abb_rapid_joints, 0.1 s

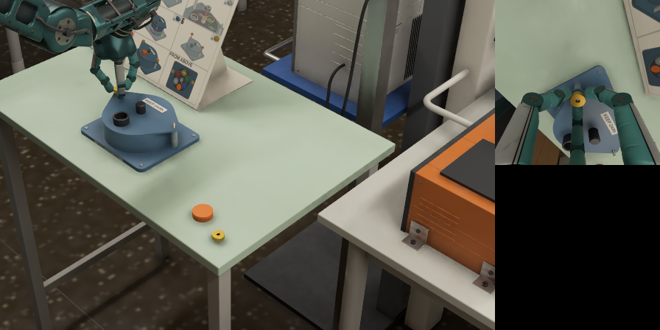R joints -24 40 46 38 -101 70, 490 257 956, 0 0 -100, 72 -69 0, 25, tips 0 -20 152, 19 11 153, -18 10 153. Torso joints 843. Base. Camera -87 -1269 1979, 41 68 -61, 86 -51 1
MoveAbsJ [-24.2,40.0,46.3,37.6,-101.1,70.4], vmax, fine, tool0;
g_MoveTo 24.9;
Set_thumb [0.0,-19.9,152.5];
Set_index [19.0,11.0,152.6];
Set_middle [-17.6,10.2,152.7];
Set_torso [843.2];
Set_base [0.0,0.0,0.0];

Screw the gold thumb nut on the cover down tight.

MoveAbsJ [-24.3,40.8,44.8,37.1,-101.1,69.7], vmax, fine, tool0;
g_MoveTo 19.7;
Set_thumb [0.0,-17.0,150.4];
Set_index [13.9,7.9,150.1];
Set_middle [-12.7,7.7,150.1];
